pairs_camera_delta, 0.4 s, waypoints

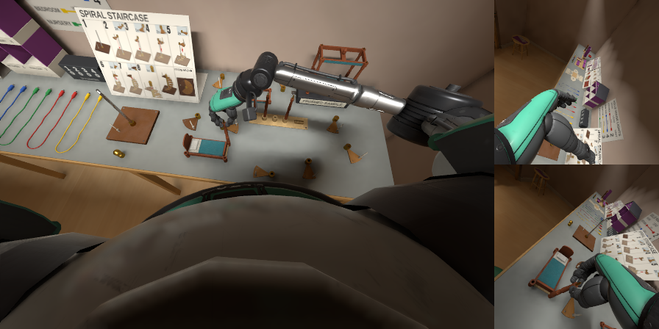R -73 -135 540, -3 36 93, -99 -14 3, 4, tips 16 39 123, 22 58 124, 4 58 124, -10 40 66, -21 39 60. L -460 -299 31, -12 -65 75, 92 -35 -15, 96, tips 15 12 123, 21 -106 124, 4 -106 125, -13 -107 122, -28 -104 102. Base. Head -8 68. Camera 604, 0 -37 -93

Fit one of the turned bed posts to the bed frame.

R: position x=+0 y=+2 z=+4 rotation rx=+0.1 ry=+0.4 rz=-0.1 grip=-4 thumb thumb_x=+0 thumb_y=+5 thumb_z=-2 index index_x=+0 index_y=-3 index_z=-1 middle middle_x=+0 middle_y=-2 middle_z=-1 ring ring_x=+0 ring_y=+0 ring_z=+0 little little_x=+0 little_y=+0 little_z=+0 | L: position x=+0 y=+0 z=+0 | base forward=+0 left=+0 turn_left=+0.0
